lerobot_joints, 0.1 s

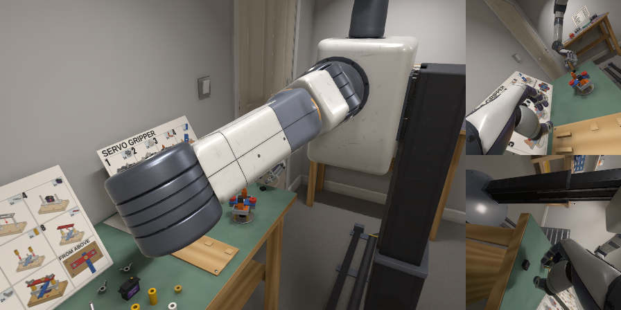R joints 71 64 -118 101 -31 45 0, 371 -194 50, 38 64 -67, -87 50 -2, 17, tips 15 24 125, 15 69 125, 6 43 74, -10 41 66, -21 39 59. L joints 53 79 -82 113 143 -32 -87, 421 225 162, 13 -38 -92, -27 87 -40, 30, tips 15 -24 125, 23 -69 126, 7 -69 125, -10 -41 66, -21 -39 60. Torso joints 825. Base. Camera -71 757 596, 48 -78 -39, -86 -52 -1
{"right_j1.pos": 70.7, "right_j2.pos": 64.0, "right_j3.pos": -118.1, "right_j4.pos": 101.5, "right_j5.pos": -31.0, "right_j6.pos": 45.3, "right_j7.pos": -0.2, "right_grip.pos": 18, "right_thumb_x.pos": 15.2, "right_thumb_y.pos": 24.2, "right_thumb_z.pos": 124.6, "right_index_x.pos": 15.2, "right_index_y.pos": 69.3, "right_index_z.pos": 125.1, "right_middle_x.pos": 6.2, "right_middle_y.pos": 43.5, "right_middle_z.pos": 74.0, "right_ring_x.pos": -9.7, "right_ring_y.pos": 40.5, "right_ring_z.pos": 65.7, "right_little_x.pos": -21.2, "right_little_y.pos": 39.2, "right_little_z.pos": 59.5, "left_j1.pos": 53.0, "left_j2.pos": 79.5, "left_j3.pos": -81.5, "left_j4.pos": 113.1, "left_j5.pos": 142.9, "left_j6.pos": -32.4, "left_j7.pos": -87.2, "left_grip.pos": 31, "left_thumb_x.pos": 14.8, "left_thumb_y.pos": -24.4, "left_thumb_z.pos": 124.5, "left_index_x.pos": 23.4, "left_index_y.pos": -69.5, "left_index_z.pos": 125.7, "left_middle_x.pos": 6.5, "left_middle_y.pos": -69.0, "left_middle_z.pos": 125.3, "left_ring_x.pos": -9.9, "left_ring_y.pos": -40.5, "left_ring_z.pos": 65.6, "left_little_x.pos": -21.3, "left_little_y.pos": -38.8, "left_little_z.pos": 59.5, "t1.pos": 825.0, "forward.pos": 0.0, "left.pos": 0.0, "turn_left.pos": 0.0}

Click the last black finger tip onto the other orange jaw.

{"right_j1.pos": 67.8, "right_j2.pos": 62.1, "right_j3.pos": -117.5, "right_j4.pos": 98.6, "right_j5.pos": -29.9, "right_j6.pos": 45.0, "right_j7.pos": -2.4, "right_grip.pos": 18, "right_thumb_x.pos": 15.4, "right_thumb_y.pos": 24.0, "right_thumb_z.pos": 124.6, "right_index_x.pos": 15.0, "right_index_y.pos": 69.7, "right_index_z.pos": 125.5, "right_middle_x.pos": 6.1, "right_middle_y.pos": 43.5, "right_middle_z.pos": 74.0, "right_ring_x.pos": -9.8, "right_ring_y.pos": 40.6, "right_ring_z.pos": 65.4, "right_little_x.pos": -21.4, "right_little_y.pos": 39.2, "right_little_z.pos": 59.0, "left_j1.pos": 53.0, "left_j2.pos": 79.5, "left_j3.pos": -81.5, "left_j4.pos": 113.1, "left_j5.pos": 142.9, "left_j6.pos": -32.4, "left_j7.pos": -87.3, "left_grip.pos": 31, "left_thumb_x.pos": 15.4, "left_thumb_y.pos": -23.7, "left_thumb_z.pos": 124.5, "left_index_x.pos": 23.4, "left_index_y.pos": -69.4, "left_index_z.pos": 125.7, "left_middle_x.pos": 6.5, "left_middle_y.pos": -68.9, "left_middle_z.pos": 125.3, "left_ring_x.pos": -9.9, "left_ring_y.pos": -40.4, "left_ring_z.pos": 65.6, "left_little_x.pos": -21.0, "left_little_y.pos": -39.0, "left_little_z.pos": 58.7, "t1.pos": 824.9, "forward.pos": -0.1, "left.pos": -0.1, "turn_left.pos": 0.0}
